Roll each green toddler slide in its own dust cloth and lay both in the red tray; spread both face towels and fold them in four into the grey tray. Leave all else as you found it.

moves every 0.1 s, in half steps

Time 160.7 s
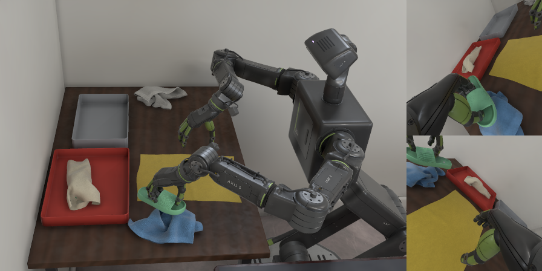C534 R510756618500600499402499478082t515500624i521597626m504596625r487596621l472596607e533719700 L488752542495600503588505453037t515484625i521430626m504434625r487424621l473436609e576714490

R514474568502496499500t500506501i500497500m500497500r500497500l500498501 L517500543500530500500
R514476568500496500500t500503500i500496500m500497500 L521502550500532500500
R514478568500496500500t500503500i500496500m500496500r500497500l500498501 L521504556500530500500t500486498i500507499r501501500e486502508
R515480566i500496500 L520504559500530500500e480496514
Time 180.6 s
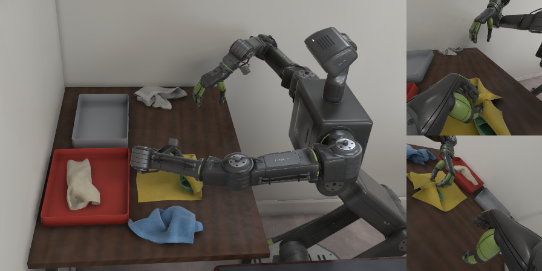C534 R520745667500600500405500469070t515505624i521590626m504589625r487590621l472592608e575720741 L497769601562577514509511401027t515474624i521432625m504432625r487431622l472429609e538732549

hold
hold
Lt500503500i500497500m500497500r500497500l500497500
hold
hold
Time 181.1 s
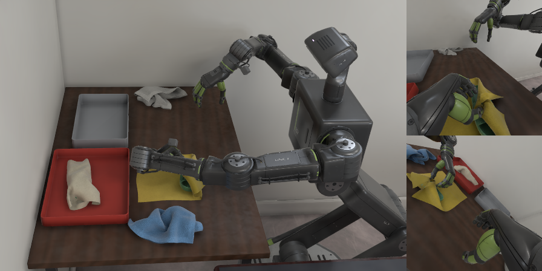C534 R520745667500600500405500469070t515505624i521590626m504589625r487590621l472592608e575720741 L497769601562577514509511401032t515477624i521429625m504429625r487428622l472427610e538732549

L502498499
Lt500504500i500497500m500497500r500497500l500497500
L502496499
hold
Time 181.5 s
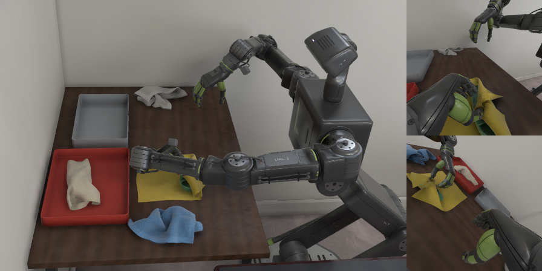C534 R520745667500600500405500469070t515505624i521590626m504589625r487590621l472592608e575720741 L497769601562577514509511401040t515480624i521426625m504426625r487425622l472423610e538732550

hold
Lt500503500i500497500m500497500r500497500l500497500
L502498499501502502500
L501494497500502504500t501505500i500495500m500495500r500495500l500495500
L501488497499500507500
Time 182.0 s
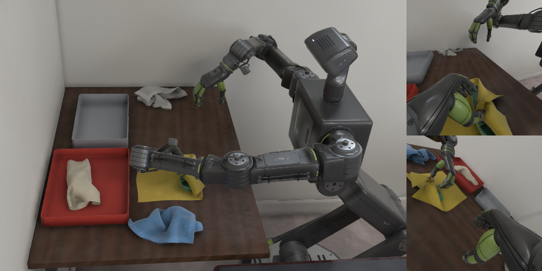C534 R520745667500600500405500469070t515505624i521590626m504589625r487590621l472592608e575720741 L497769601561578513508511401047t515484624i521422625m504422626r487421622l472419610e538732550

L500484496499498512500t500505500i500495500m500495500r500495500l501495500
L498478496499500512500
L498472496499500512500t500505500i500495500m500495500r500495500l501497500
L500472500501500511500l500497500
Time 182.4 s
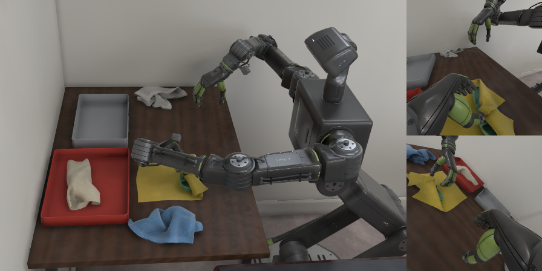C534 R520745667500600500405500469070t515505624i521590626m504589625r487590621l472592608e575720741 L496765601555583513507510401058t515489624i521416625m504416626r487416622l473414610e538729545

L499476498499498512500t500505500i500496500m500496500r500496500l500498500e504478476
L501478497496492511500l500497499
L505480496492484512500t500504500i500497500m500497500r500497500l500497499
L507482497491478513500
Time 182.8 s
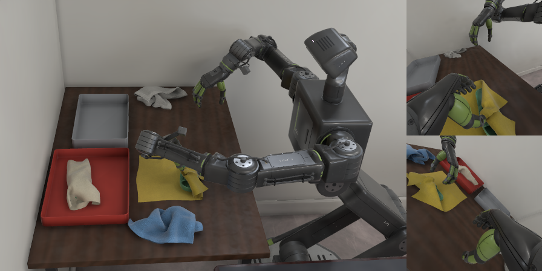C534 R520745667500600500405500469070t515505624i521590626m504589625r487590621l472592608e575720741 L495761601546588513513508401067t515494624i521412625m504412626r487412622l473412609e540725536

L509482496490474511500t500503500i500497500m500497500r500497500l499496498
L510482498490472511500
L510484498491474513500t500503500i500497500m500497500r500497500l500496499
L512484497489474514500
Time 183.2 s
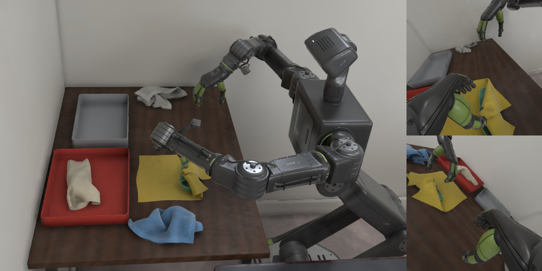C534 R520745667500600500405500469070t515505624i521590626m504589625r487590621l472592608e575720741 L497758600535593514532502405073t515497624i521409625m504409626r487409622l473409609e545720525

L513484499488472512500t500503500i500497500m500497500r500497500l500495498
L513484499490474511500e522458470
L513486499490474511500t500503500i500497500m500497500r500497500l500498499
L514490496488474512500
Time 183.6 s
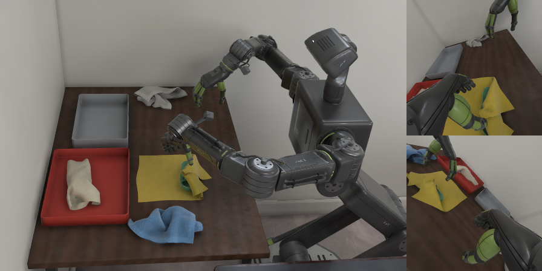C534 R520745667500600500405500469070t515505624i521590626m504589625r487590621l472592608e575721741 L498755600525596512548498412078t515500624i522406625m504407626r487406622l473405607e549711518

L514492498489474514500t500503500i499497500m500497500r500497500l500498499
L513494499491474513500
L512496497492472510500t500502500i500498500m500498500l500498499
L512496497495470509500
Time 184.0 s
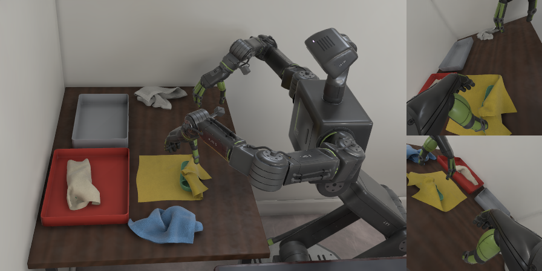C534 R520745667500600500405500469070t515505624i521590626m504589625r487590621l472592608e575721741 L500754600512599507567497426085t515503624i521403625m504403626r487403622l472403606e553703515

L513496499498470510500t500501500m500498500r501499500
L512498497498470510500
L512500497498470510500t500501500i500499500r500498500e513462505
L513500499500470509500e510464508
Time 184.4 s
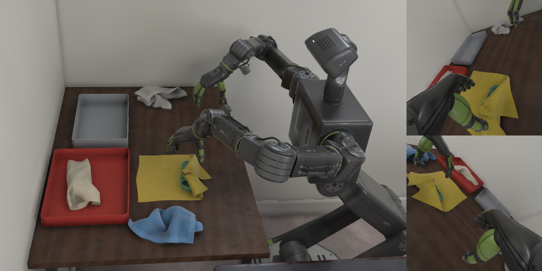C534 R520745667500600500405500469070t515505624i521590626m504589625r487590621l472592608e575720741 L502754599504600508581501441087t515504624i521402625m504402626r488402622l472402605e557695514

L513500499500470509500t500501500i500499500m500499500l500499500
L512500497498470510500r500499500
L512502497498470510500t500501500i500499500m500498500r500499500l500499499
L513502499500470509500
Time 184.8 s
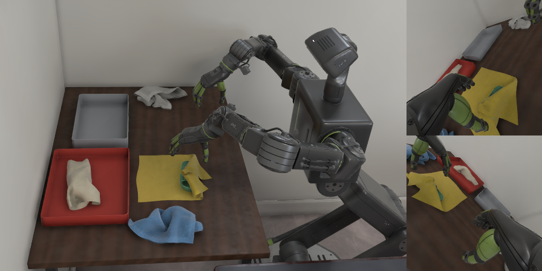C534 R520745667500600500405500469070t515505624i521590626m504589625r487590621l472592608e575720741 L504754599495600507591507460090t515506624i521401625m504401626r487400622l472401605e558690517

L513504499500470509500t500501500i500499500r500499500l500498499
L513504499498470510500r500499500
L513506499498468510500t500501500i500499500m500499499r500498500e489486534
L513508499498470510500e488486536
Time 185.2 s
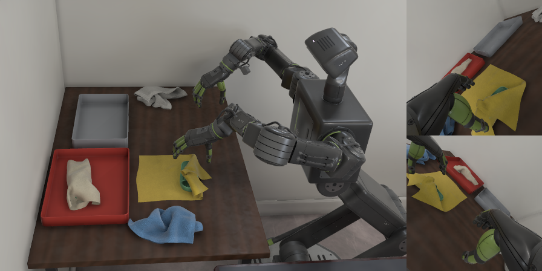C534 R520745667500600500405500469070t515505624i521590626m504589625r487590621l472592608e575721741 L506756599485599503598515485093t514507624i521399625m503399625r487399622l472399604e555688522

L513508499500472509500t501501500i500499500m501499500
L510506498499476507500
L505504497498484505500
L504502498
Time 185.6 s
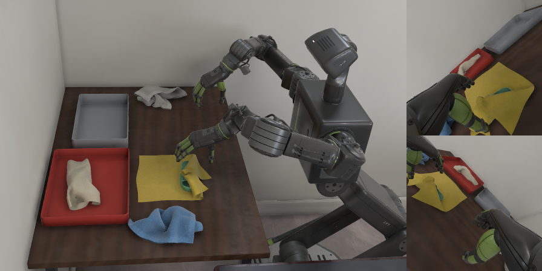C534 R520745667500600500405500469070t515505624i521590626m504589625r487590621l472592608e575721741 L507757599479598499598521502095t515508624i521398625m504398625r487398622l472399604e553687528

L504500498500498500500
hold
hold
L503498497t500499500i500501500m500501500r500501500
L503500497t500498500i500503500m499500500r500503500l500502501
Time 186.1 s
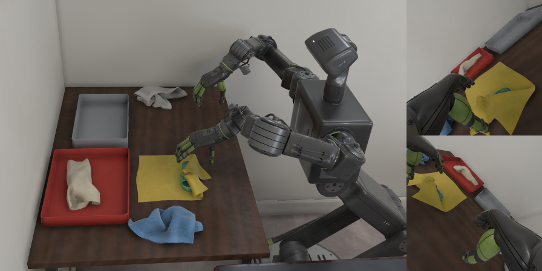C534 R520745667500600500405500469070t515505624i521590626m504589625r487590621l472592608e575721741 L508758599479598499598521503094t515508624i521398625m504398625r487398622l472399604e553687528

L504502494501500502500t500492502i500504501m500502500
L506506493500498504500t500495500i500504500m500505500r500503500
L506508493i500503500r500503500l500501501
L504508494499498503500t500497500m500501500r500505500l500504502
